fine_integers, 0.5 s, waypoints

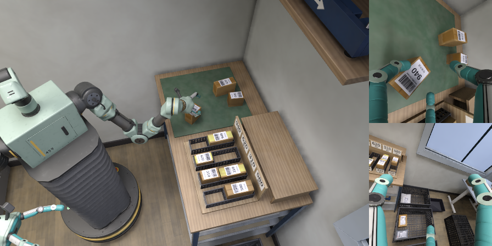R 484 -181 483, 73 58 -35, 61 -79 -5, 142, tips 0 -82 147, 71 41 147, -71 41 147. L 266 663 139, -7 73 -68, -7 67 74, 81, tips 0 48 147, 42 -24 147, -42 -25 147. Base. Camera 883 -16 1317, -40 39 -83, 70 71 -1
48360,-18145,48321,-21828,-7054,-14899,14210,0,-8182,14668,7071,4082,14673,-7075,4082,14672,26572,66315,13945,1495,-28404,-12515,8068,0,4771,14672,4205,-2444,14689,-4205,-2452,14684,0,0,0

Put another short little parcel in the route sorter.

48366,-18160,48315,-21835,-7060,-14901,14210,0,-8180,14669,7067,4079,14675,-7068,4078,14675,25969,66661,13514,1721,-28258,-12521,8057,0,4788,14672,4181,-2418,14687,-4185,-2432,14684,0,-3,-3
